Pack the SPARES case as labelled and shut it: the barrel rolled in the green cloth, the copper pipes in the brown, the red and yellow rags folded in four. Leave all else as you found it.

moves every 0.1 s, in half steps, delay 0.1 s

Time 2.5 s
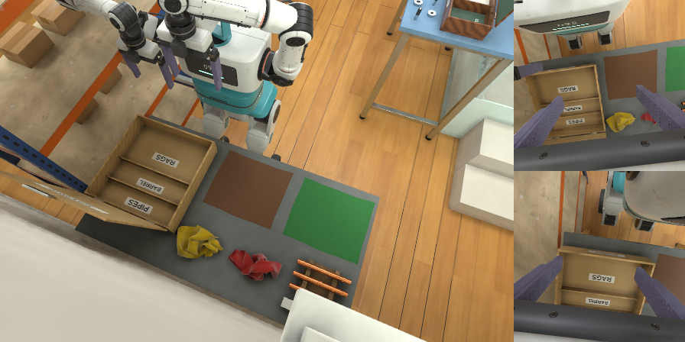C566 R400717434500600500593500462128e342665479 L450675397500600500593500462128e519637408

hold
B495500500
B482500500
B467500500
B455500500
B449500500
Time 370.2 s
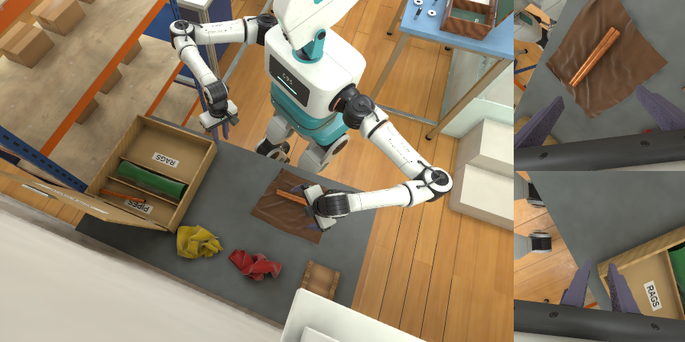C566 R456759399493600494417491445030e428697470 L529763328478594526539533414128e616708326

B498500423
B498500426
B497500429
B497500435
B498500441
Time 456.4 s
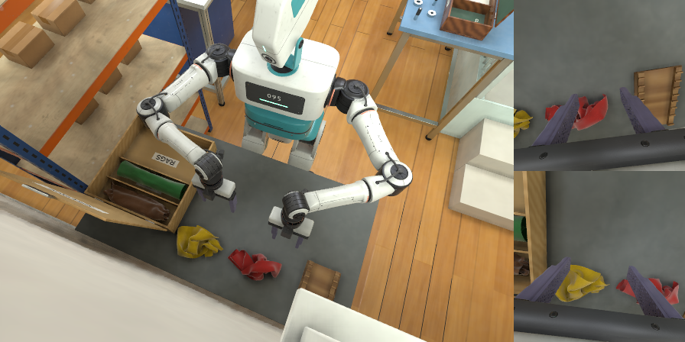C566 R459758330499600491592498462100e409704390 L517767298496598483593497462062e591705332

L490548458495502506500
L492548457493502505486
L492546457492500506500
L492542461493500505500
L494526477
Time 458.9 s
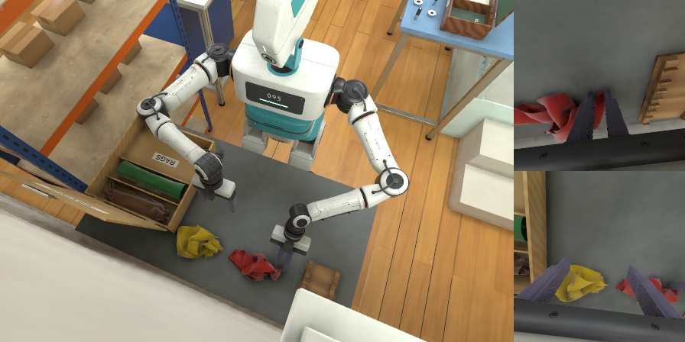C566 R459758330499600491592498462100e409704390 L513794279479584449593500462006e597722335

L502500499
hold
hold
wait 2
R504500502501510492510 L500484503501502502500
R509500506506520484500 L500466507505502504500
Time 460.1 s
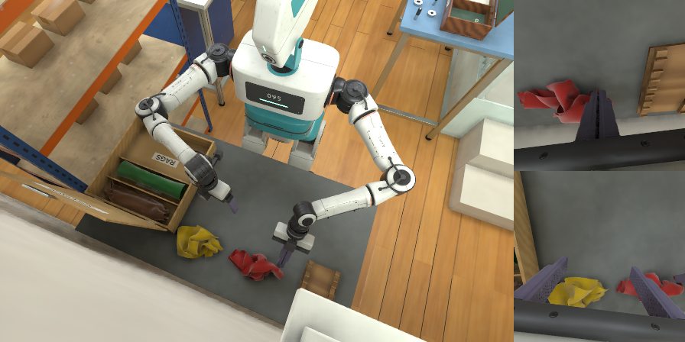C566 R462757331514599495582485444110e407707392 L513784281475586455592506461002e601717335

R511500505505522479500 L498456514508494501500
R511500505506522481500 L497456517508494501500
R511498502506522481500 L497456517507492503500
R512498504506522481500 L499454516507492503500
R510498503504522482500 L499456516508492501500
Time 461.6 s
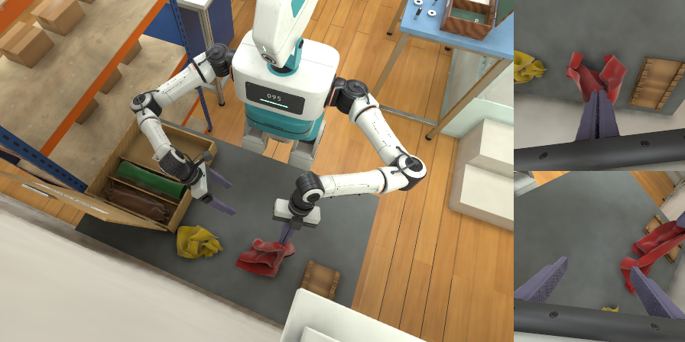C566 R470756334560579484517468407110e395721408 L513746297478592468597518486002e600700335

R508496501506522481500 L507452527508486501500
R508496501505522479500 L504450527508488501500
R508496501503522480500 L504450527510488503500
R507498500504522482500 L504452527510488503500
R507496500506522481500 L507456524508490501500
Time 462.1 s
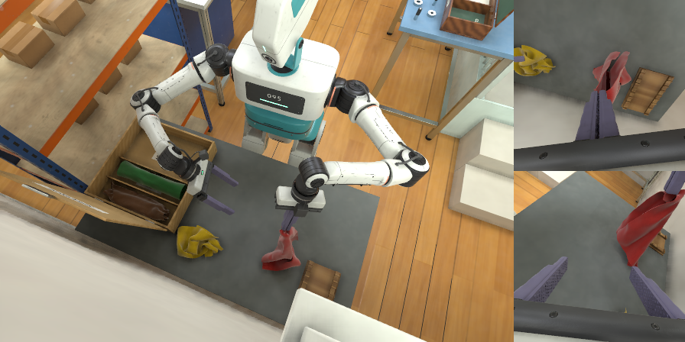C566 R473755334569568474491472404110e391726416 L515732304480594473598521499002e598694335

R507496500505522479500 L508458521506490501500
R507496500505522479500 L508460521506488501500
R507496503506520481500 L509460520506488501500
R506496501506520481500 L509462520506490501500
R507498500506522481500 L508462521506490501500e499472508
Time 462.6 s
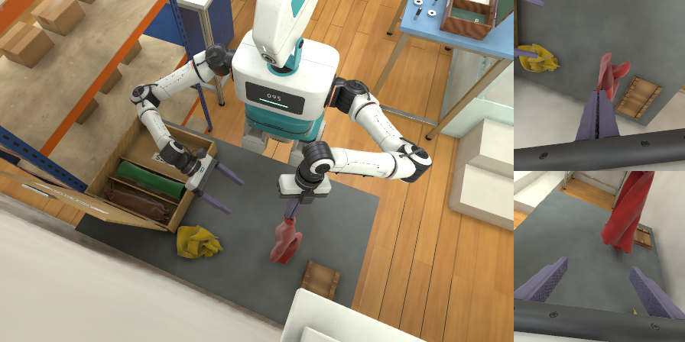C566 R475753334573556462467481408110e389729424 L517721310481595477597522511002e597688336

R506498501504522482500 L508462521506490501500e502464513
R506496501504520482500 L508462521504490502500e503462515
R503498500504512488500 L506476513503494500500e503476510
hold
L499502498
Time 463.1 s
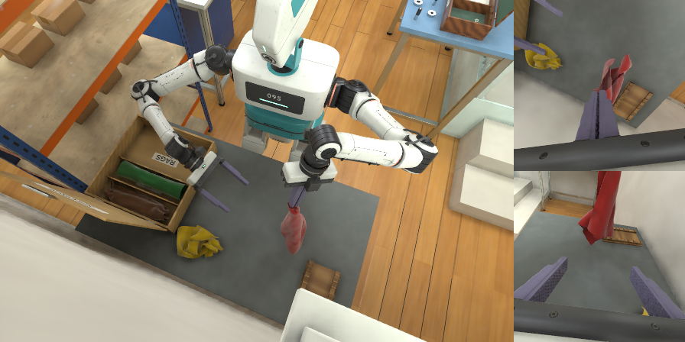C566 R476753334574547451449492415110e387731431 L520711315482596479595522520002e598680339

hold
hold
hold
hold
hold
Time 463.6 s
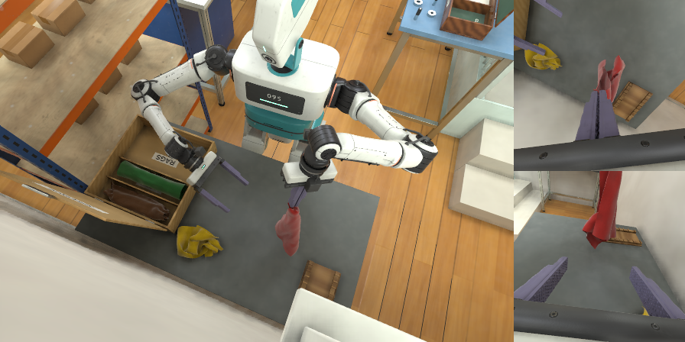C566 R476753334574546451449492415110e387731431 L519711315482596479596522520002e598680339

hold
hold
hold
hold
hold
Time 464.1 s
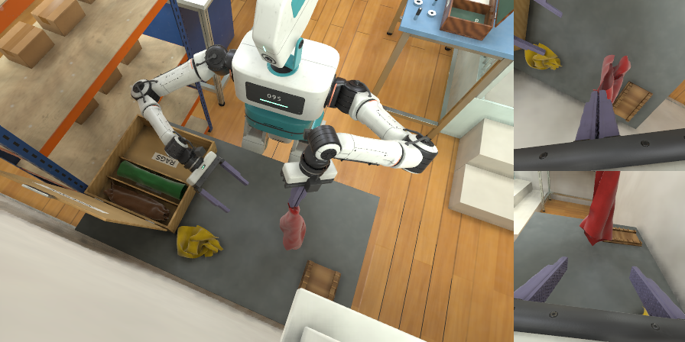C566 R476753334574546451449492415110e387731431 L520711315482596479596522520002e598680339

hold
hold
hold
hold
hold
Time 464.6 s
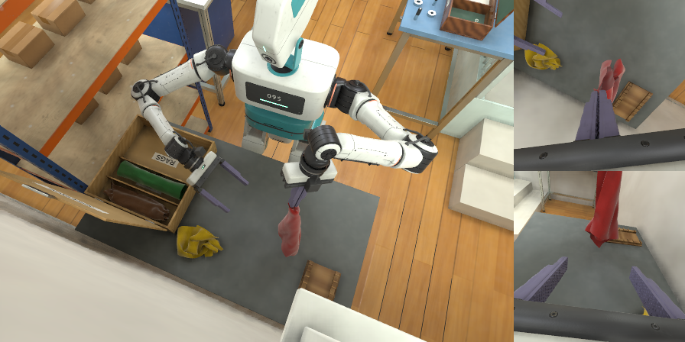C566 R476753334574546451449492415110e387731431 L520711315482596479596522520002e598680339

hold
hold
hold
hold
hold
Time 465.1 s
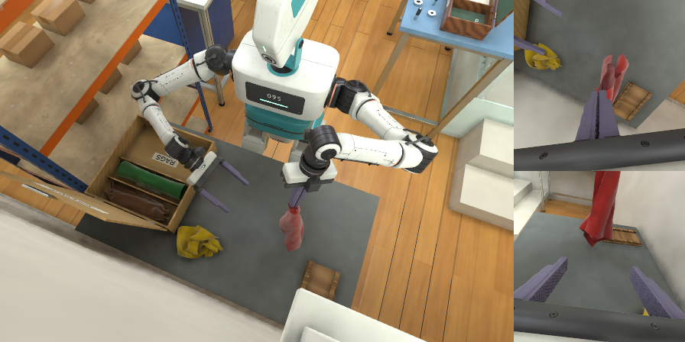C566 R476753334574546451449492415110e387731431 L520711315482596479596522520002e598680339

hold
hold
hold
hold
hold
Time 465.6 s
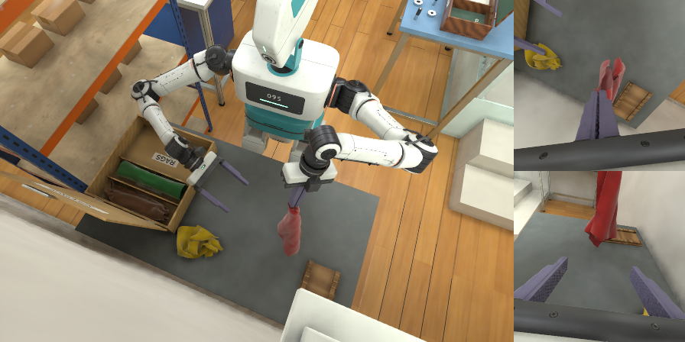C566 R476753334574546451449492415110e387731431 L520711315482596479596522520002e598680339

hold
hold
hold
hold
hold
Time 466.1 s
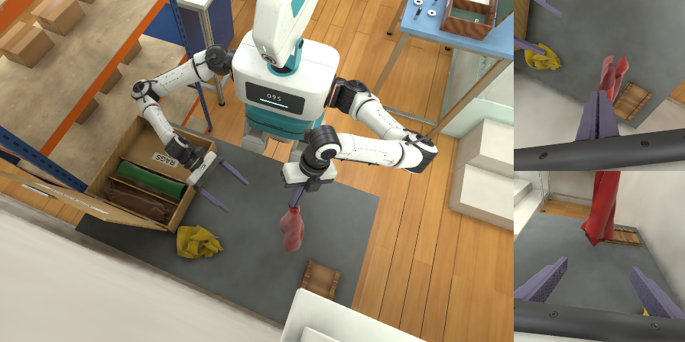C566 R476753334574546451449492415110e387731431 L520711315482596479596522520002e598680339

hold
hold
hold
hold
hold
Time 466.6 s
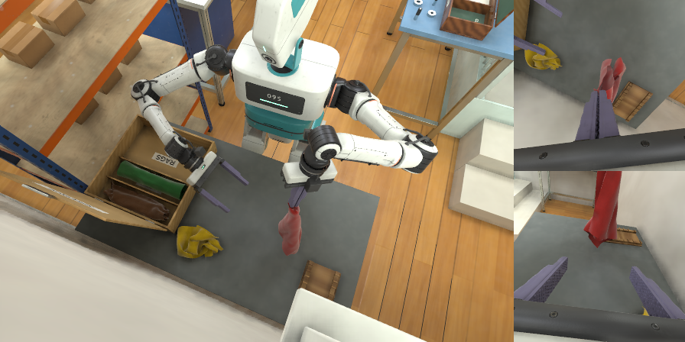C566 R476753334574546451449492415110e387731431 L520711315482596479596522520002e598680339

hold
hold
hold
hold
hold
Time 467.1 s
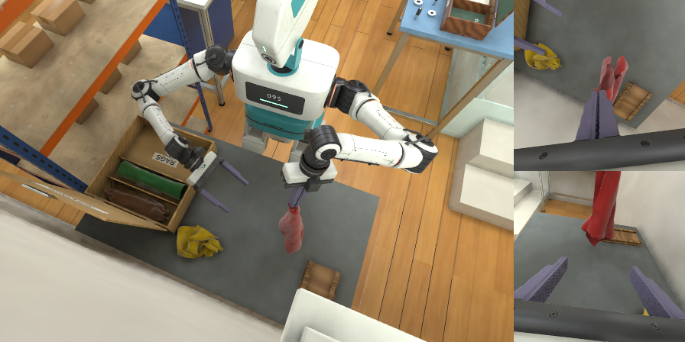C566 R476753334574546451449492415110e387731431 L520711315482596479596522520002e598680339

hold
hold
hold
hold
hold
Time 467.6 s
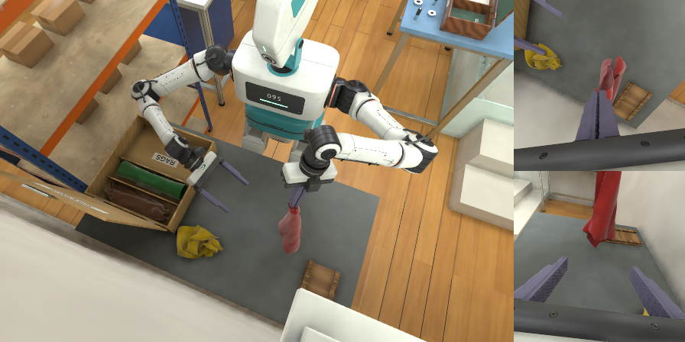C566 R476753334574546451449492415110e387731431 L520711315482596479596522520002e598680339

hold
hold
hold
hold
hold
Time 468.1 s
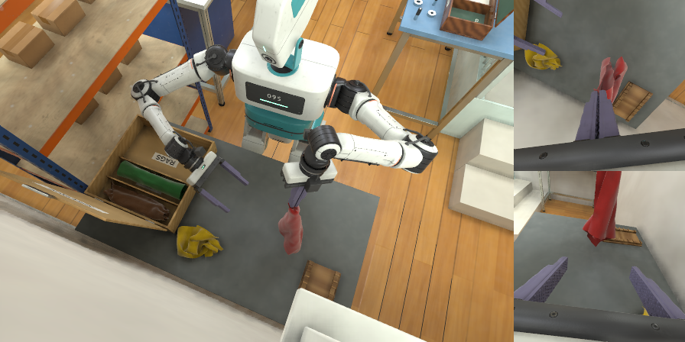C566 R476753334574546451449492415110e387731431 L520711315482596479596522520002e598680339

hold
hold
hold
hold
hold
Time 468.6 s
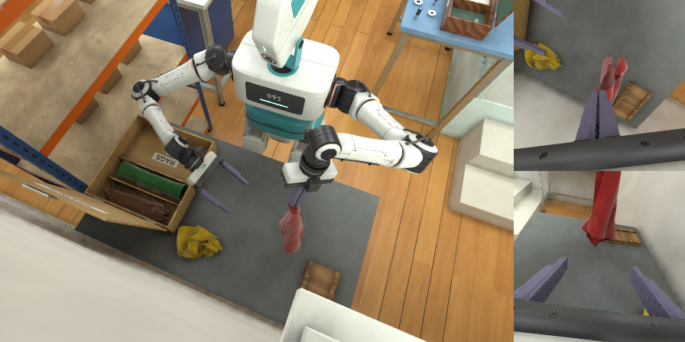C566 R476753334574546451449492415110e387731431 L520711315482596479596522520002e598680339

hold
hold
R504500499499500498495 L500498500504488502500
R509500499498500497490 L500496500508476504500
R512502499499500496500 L502496499510472503500
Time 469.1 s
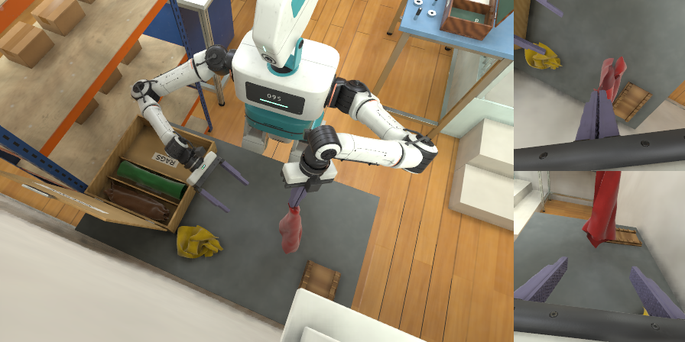C566 R476753334574546451449492415110e387731431 L520711315482596480595522524002e597680339

R512500499499498496495 L502496499510474503500e495486503
R510500497499498496500 L500494500510474503500
R510502497499498496496 L501494502510474503500
R512502499499498496500 L502496499510474503500
R512500499498500497495 L502496499510472503500
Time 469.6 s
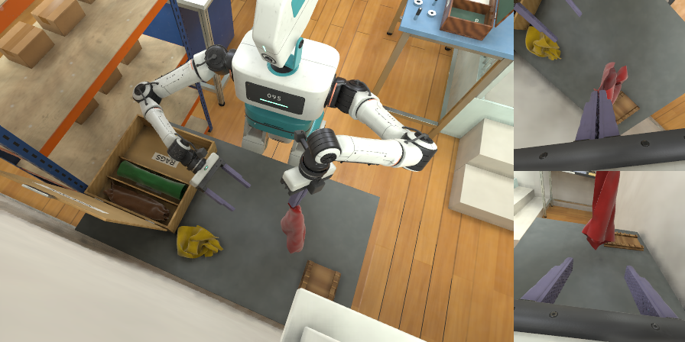C566 R479753334577542452449493414092e388733430 L520710315484598485585521549002e596678340

R510500497498500497500 L500494500510472503500
R512502499499498496495 L500494500508474504500
R510502497499498496500 L500496500508474504500
R510500497499498496496 L500496500510474503500
R512500499499498496500 L500496500511474505500
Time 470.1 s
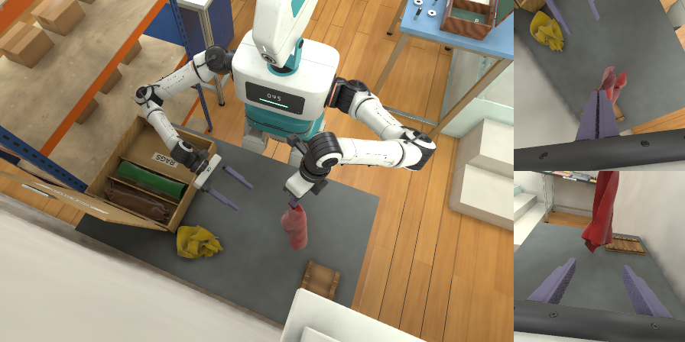C566 R482754333579539452450494413082e389735429 L520709315484598489569519570002e595677340

R510502500499500496495 L500496500510474503500
R512500499498500497500 L500496500510472503500
R512500499498498497495 L500494500510472503500e501490504
R510502497499498496500 L500494500510474503500
R510502497499498496496 L500494500510474503500
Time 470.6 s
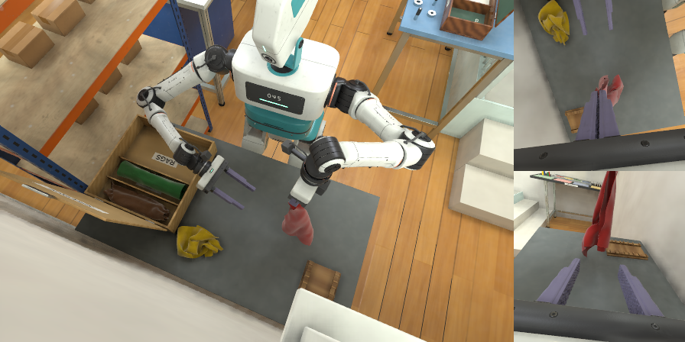C566 R485754333581535453451495413068e391737428 L520707315483598495548513587002e594676340

R512500499499498496500 L500496500510474503500
R510500500499500496495 L500496500508474504500
R510502500499500496500 L500494500509474506500
R512502499499498496495 L500494500511472505500
R510500497499498496500 L499494498510472503500
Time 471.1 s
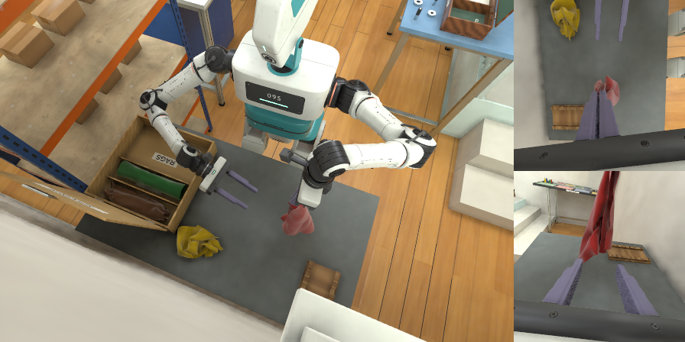C566 R488754333583532453452496412059e392740427 L520706315481598499524506597002e595675340

R510500497498498497496 L499496498510474503500
R510502497498498497500 L498496501510474503500
R512502499499498496495 L500496500510474503500
R512500499499500496500 L499494498510474503500
R509500499499500496500 L499494498510474503500
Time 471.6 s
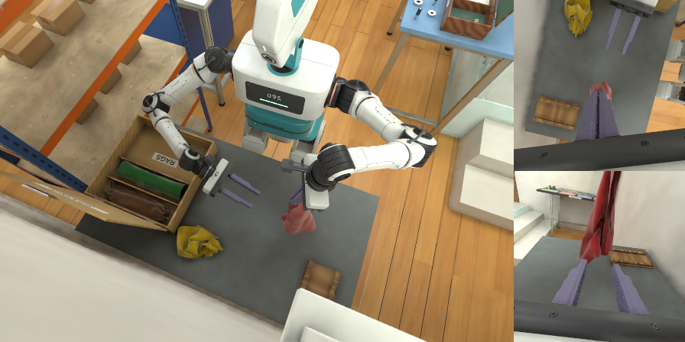C566 R491754332585528455454497411045e394743425 L520705315478597503499497600002e595675341

hold
L500498500501496502500
R500500500
hold
hold
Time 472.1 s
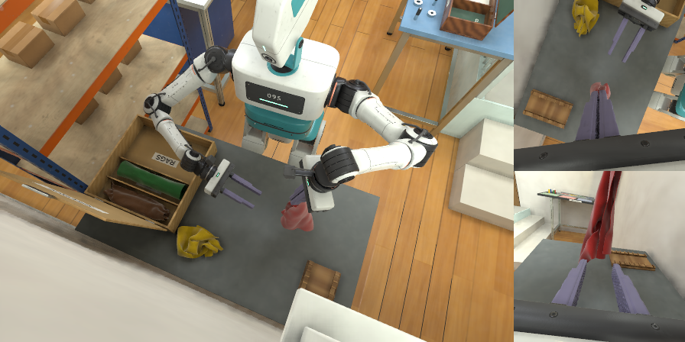C566 R493754332585526455454498411045e395744425 L519704315475597504487492599002e595675341

hold
hold
hold
hold
hold
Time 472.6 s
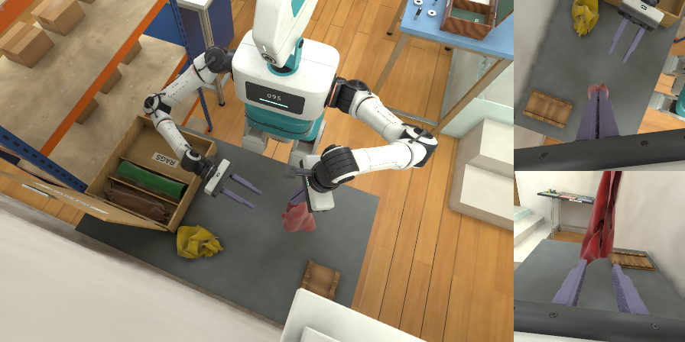C566 R493754332585526455454498411045e395744425 L519704315475597504487492599002e595675341

hold
hold
hold
hold
hold
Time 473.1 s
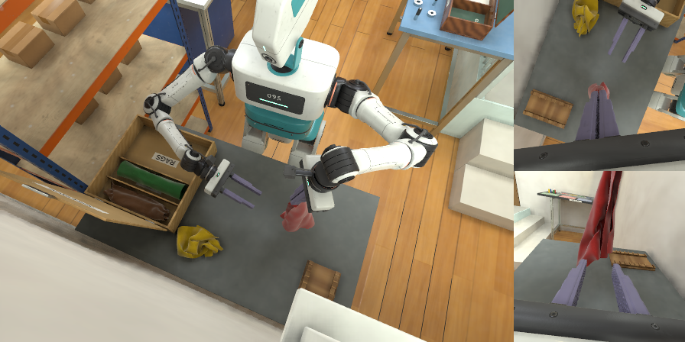C566 R493754332585526455454498411045e395744425 L519704315475597504487492599002e595675341

hold
hold
hold
hold
hold
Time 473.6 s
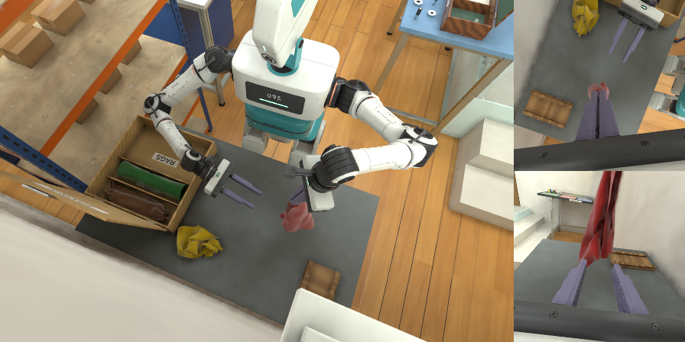C566 R493754332585526455454498411045e395744425 L519704315475597504487492599002e595675341

hold
hold
hold
hold
hold
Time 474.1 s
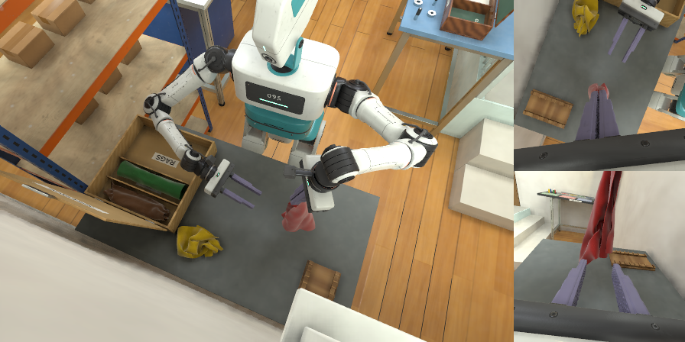C566 R493754332585526455454498411045e395744425 L519704315475597504487492599002e595675341

hold
hold
hold
hold
R517488486498498497486e508498477
R532476470498494494500
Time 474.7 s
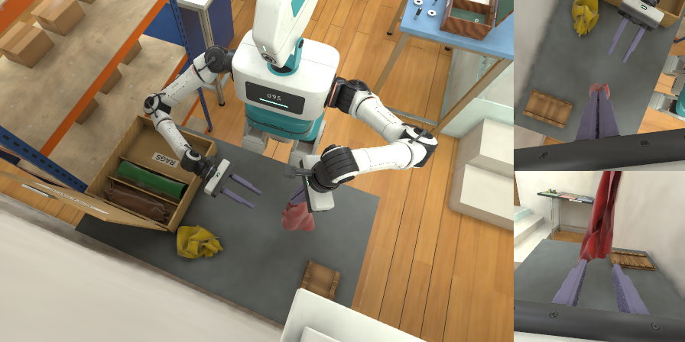C566 R493754331585526455454498411045e395744425 L519704315475597504487492599002e595675341

R541472464499494496500
R539472465499494496500
R536470465498494494500
R536470465498496494500
R537472466500496493500
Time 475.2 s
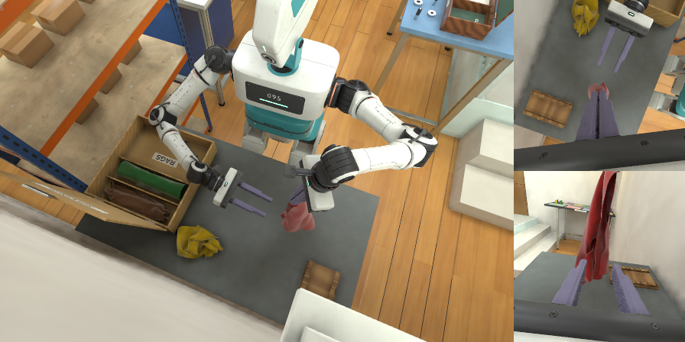C566 R503746321589520460459499409045e402745412 L519704315475597504487493599002e595675341

R536474467498496494500
R531484475
R526494484500500500500
R524500488
R525500490500500500500
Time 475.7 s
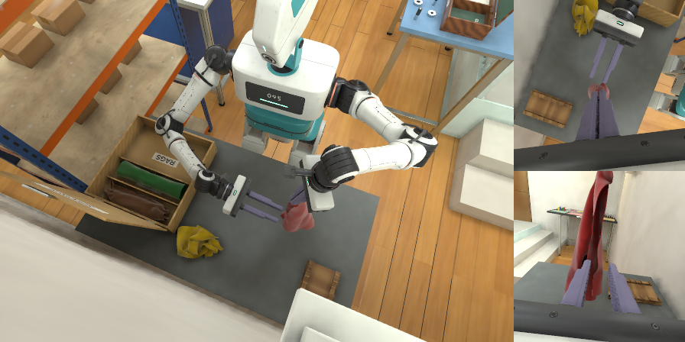C566 R512742315591517462462500408031e409745402 L519704315475597504487493599002e595675341

R526500491
R523502491
R515510494
R506516498
R502522499
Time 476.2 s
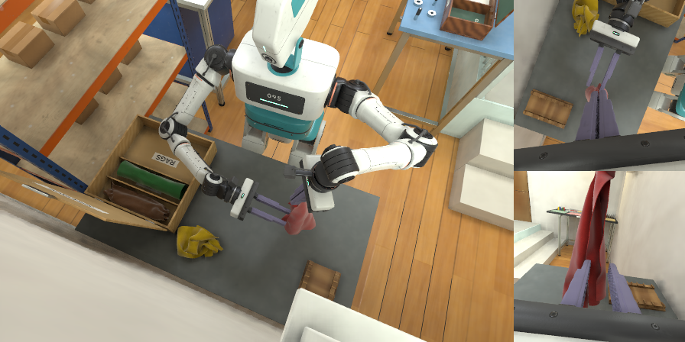C566 R518743313591517463462500407031e413745398 L520704315475597504487492599002e595675341

R503522498
R503522498
R503520498
R504524499
R506528498
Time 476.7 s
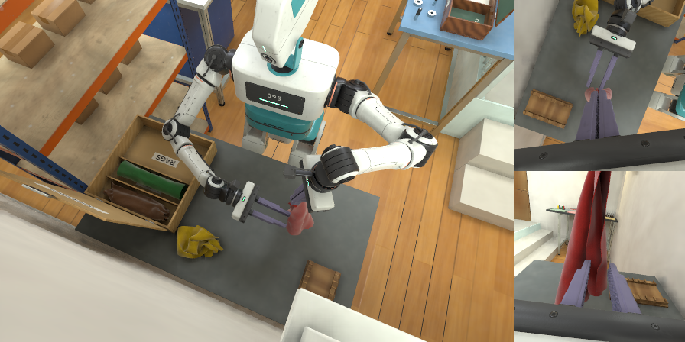C566 R519749312591517462462500408031e415748399 L519704315475597504487492599002e595675341

R505530497
R503530498
R504530499
R506526498
R504516499
